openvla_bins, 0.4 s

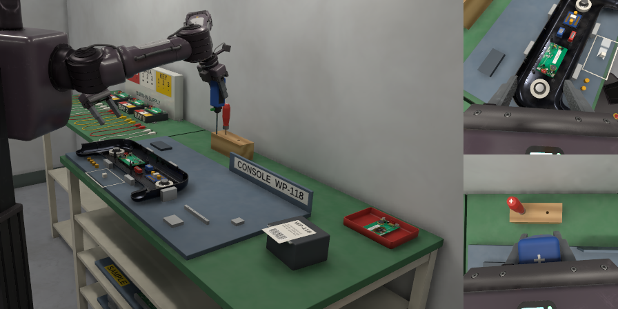R -43 -225 1792, 28 76 59, 67 28 -68, 42. L -450 -136 1792, 57 82 3, -49 37 -79, 78. Base. Camera 664, 4 -94 -34

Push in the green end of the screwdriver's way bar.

41 132 112 131 56 102 74 178 114 105 103 80 46 180 128 128 128
